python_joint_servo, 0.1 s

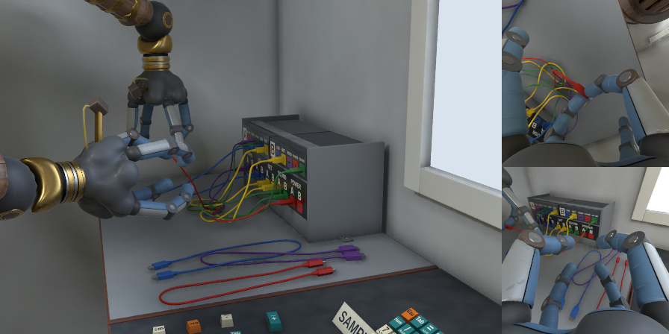R joints 78 85 -140 137 -64 -45 -102, 578 -189 998, 86 50 -12, 29 -66 -70, 55, tips 0 -38 178, 37 0 179, 0 37 179, -37 0 179. L joints -67 101 106 115 -94 -71 -31, 594 109 975, -1 -1 -100, -97 -24 1, 5, tips 0 12 162, 116 0 177, 0 -13 162, -116 0 177. Torso joints 337. Base. Camera 460 -1056 1209, 27 93 -23, 96 -29 -3
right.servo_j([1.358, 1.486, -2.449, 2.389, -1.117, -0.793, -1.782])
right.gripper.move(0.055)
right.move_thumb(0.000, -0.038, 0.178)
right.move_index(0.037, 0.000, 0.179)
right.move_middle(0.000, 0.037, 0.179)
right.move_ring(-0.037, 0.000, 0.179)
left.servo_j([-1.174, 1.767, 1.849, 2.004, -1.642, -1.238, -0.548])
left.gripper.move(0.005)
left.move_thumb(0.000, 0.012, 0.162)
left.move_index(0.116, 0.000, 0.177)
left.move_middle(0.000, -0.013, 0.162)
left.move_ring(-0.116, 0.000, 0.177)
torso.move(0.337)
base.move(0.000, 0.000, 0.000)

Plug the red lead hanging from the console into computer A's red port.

right.servo_j([1.295, 1.481, -2.471, 2.410, -1.161, -0.733, -1.785])
right.move_thumb(0.000, -0.037, 0.179)
left.servo_j([-1.157, 1.776, 1.839, 1.993, -1.658, -1.238, -0.831])
left.gripper.move(0.000)
left.move_thumb(0.000, 0.004, 0.156)
left.move_index(0.116, 0.000, 0.176)
left.move_middle(0.000, -0.001, 0.153)
base.move(0.000, 0.000, -0.001)
